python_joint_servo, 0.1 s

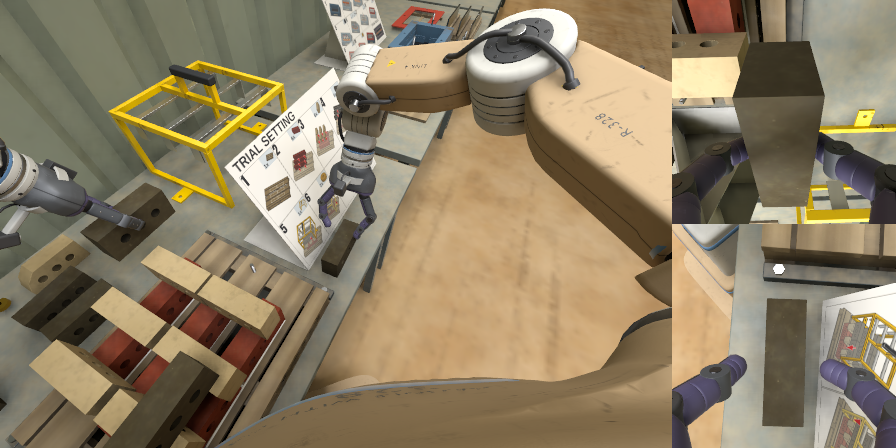R joints 93 8 -120 54 -65 41 93, 433 -149 112, -27 25 -93, 69 73 0, 53, tips 0 -35 146, 0 34 146. L joints 114 39 -116 100 -55 9 20, 483 225 232, 28 -26 -93, 69 72 1, 33, tips 0 24 145, 0 -26 146. Torso joints 601. Base. Camera 89 -22 612, 57 -19 -80, -31 -95 0
right.servo_j([1.626, 0.146, -2.099, 0.945, -1.141, 0.715, 1.623])
right.gripper.move(0.053)
right.move_thumb(0.000, -0.035, 0.146)
right.move_index(0.000, 0.034, 0.146)
left.servo_j([1.989, 0.674, -2.019, 1.744, -0.959, 0.153, 0.346])
left.gripper.move(0.033)
left.move_thumb(0.000, 0.024, 0.145)
left.move_index(0.000, -0.026, 0.146)
torso.move(0.601)
base.move(0.000, 0.000, 0.000)

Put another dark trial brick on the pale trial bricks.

right.servo_j([1.626, 0.146, -2.099, 0.945, -1.140, 0.714, 1.624])
left.servo_j([2.054, 0.700, -1.948, 1.978, -1.028, 0.118, 0.540])
left.gripper.move(0.018)
left.move_thumb(0.000, -0.006, 0.131)
left.move_index(0.000, 0.018, 0.123)
